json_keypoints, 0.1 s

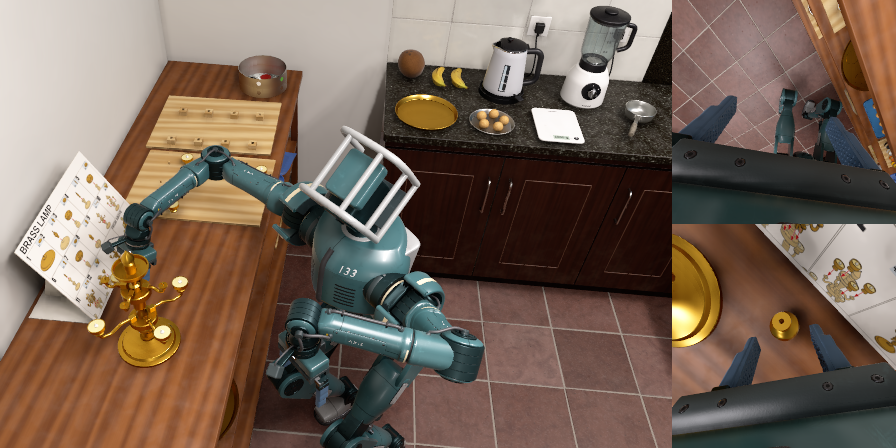R 479 -428 57, 25 6 -97, 22 -98 0, 62. L 382 228 264, 0 0 -100, 0 -100 0, 110. Base. Camera 829 814 1407, -48 -55 -68, -78 63 4
{"right": {"points": [448.9, -435.2, 173.1, 469.9, -388.5, 57.1, 487.9, -468.5, 57.1]}, "left": {"points": [381.8, 228.5, 383.8, 381.7, 163.3, 263.9, 381.7, 293.3, 263.7]}, "base": [0.0, 0.0, 0.000]}

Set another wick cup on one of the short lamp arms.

{"right": {"points": [453.0, -434.9, 156.1, 473.2, -387.8, 40.1, 492.6, -467.4, 40.1]}, "left": {"points": [381.7, 228.6, 383.8, 381.6, 163.4, 263.9, 381.6, 293.4, 263.8]}, "base": [-0.2, -0.2, 0.000]}
